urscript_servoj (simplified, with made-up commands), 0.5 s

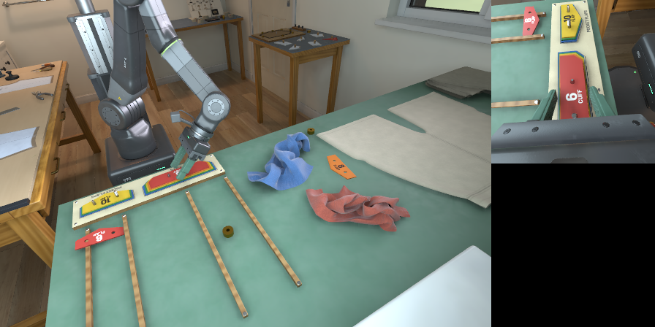R joints -44 36 106 -32 72 -28, 406 102 820, 2 -68 -74, -100 -3 0, 56. Torso joints 324. Base. Camera 1059 56 1302, -73 30 -61, 43 90 -8
servoj([-0.7662, 0.6340, 1.8531, -0.5530, 1.2580, -0.4929])
rq_move(125)
set_torso([0.324])
set_base([0.000, 0.000, 0.0000])

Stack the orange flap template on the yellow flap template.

servoj([-0.7850, 0.5725, 1.8251, -0.5601, 1.3252, -0.5618])
set_base([0.000, 0.000, -0.0001])
